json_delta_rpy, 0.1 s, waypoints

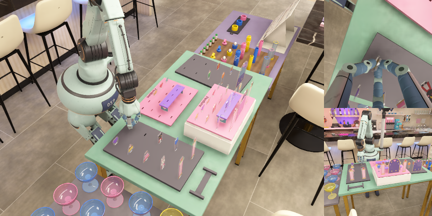R 291 -174 40, 0 -1 -100, 100 -2 0, 3, tips 0 -12 147, 6 4 147, -8 5 146. Base. Camera 859 -901 1019, -35 63 -69, 87 50 1

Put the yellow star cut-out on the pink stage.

{"arm": {"position": {"x": 0.0, "y": 0.0, "z": 4.0}, "rotation": {"roll": 0.3, "pitch": 0.6, "yaw": 0.5}, "grip": 0.26, "thumb": {"thumb_x": 0.0, "thumb_y": 31.4, "thumb_z": -21.3}, "index": {"index_x": -33.6, "index_y": -20.3, "index_z": -34.8}, "middle": {"middle_x": 35.8, "middle_y": -20.7, "middle_z": -33.6}}, "base": {"forward": -0.4, "left": 0.4, "turn_left": 0.0}}
